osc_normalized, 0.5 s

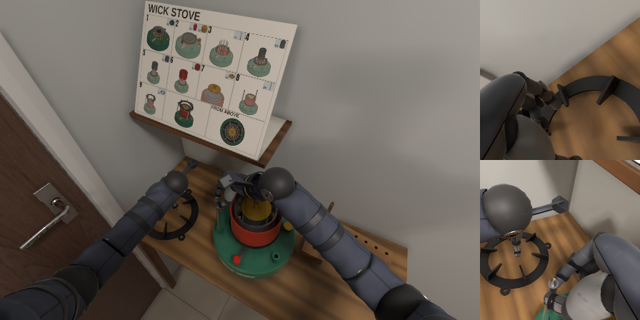R 469 134 237, -22 43 -88, 89 45 0, 1, tips 17 35 125, 17 56 125, 6 45 63, -10 42 56, -22 41 51. L 535 356 70, 0 0 -100, -31 -95 0, 41, tips 15 -8 125, 15 -86 126, 6 -44 74, -10 -40 66, -21 -39 60. Base. Camera 129 14 770, 68 12 -72, 18 -98 0

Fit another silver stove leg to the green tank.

[0.026, -0.001, -0.001, 0.000, 0.000, 0.000, 1.00, -0.007, -0.002, 0.001, 0.000, 0.000, 0.000, 0.000, 0.000, 0.000, 0.000, 0.000, 0.000, 0.000, 0.000, 0.000, 0.000, 0.000, 0.000, 0.000, 0.000, 0.000, 0.13, 0.000, 0.000, 0.000, 0.000, 0.000, 0.000, 0.000, 0.000, 0.000, 0.000, 0.000, 0.000, 0.000, 0.000, 0.000, 0.000, 0.000, 0.000]
